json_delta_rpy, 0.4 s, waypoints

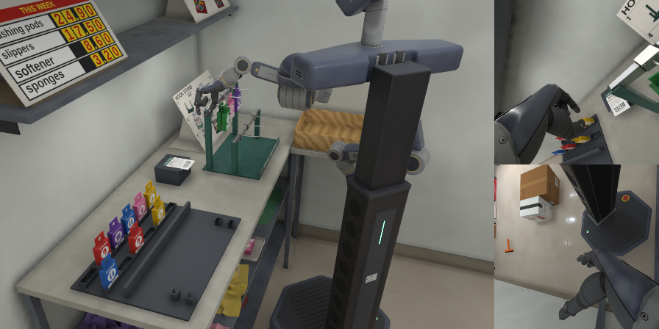R 147 -229 -22, -10 -90 -43, -49 42 -76, 96, tips 15 -12 123, 21 106 124, 4 106 125, -13 107 122, -28 104 102. L 433 408 312, -21 31 -93, -57 -81 -14, 6, tips 15 -32 124, 15 -63 125, 6 -44 71, -10 -41 64, -22 -40 58. Base. Camera -966 815 944, 79 -33 -51, -38 -92 1

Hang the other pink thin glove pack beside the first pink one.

{"right": {"position": {"x": 0.2, "y": 0.4, "z": 0.1}, "rotation": {"roll": -0.1, "pitch": 0.0, "yaw": 0.0}}, "left": {"position": {"x": -66.7, "y": 111.5, "z": -60.7}, "rotation": {"roll": -5.8, "pitch": -7.5, "yaw": 0.1}, "thumb": {"thumb_x": 0.0, "thumb_y": 0.2, "thumb_z": 0.3}, "index": {"index_x": -0.1, "index_y": 0.1, "index_z": 0.0}, "middle": {"middle_x": 0.0, "middle_y": 0.0, "middle_z": 2.6}, "ring": {"ring_x": 0.0, "ring_y": 1.0, "ring_z": 2.0}, "little": {"little_x": 0.1, "little_y": 0.0, "little_z": 1.5}}}
